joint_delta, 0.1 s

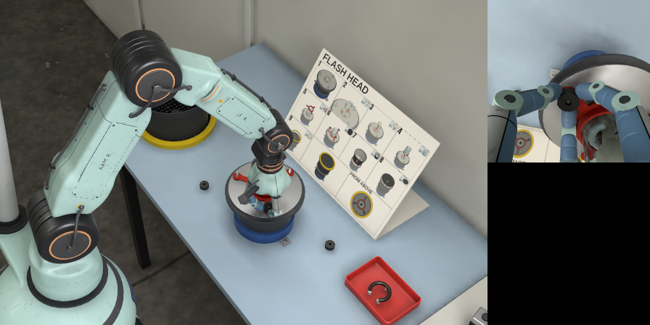R joints 10 20 115 2 38 -88, 416 -78 147, 0 -1 -100, 23 97 -1, 20, tips 0 -17 146, 15 9 146, -18 10 146. Torso joints 271. Base. Camera -181 -851 1408, 37 55 -75, 83 -56 0

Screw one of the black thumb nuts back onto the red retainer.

R500500500500500500483t500513493i483490490m516490491 B500500500
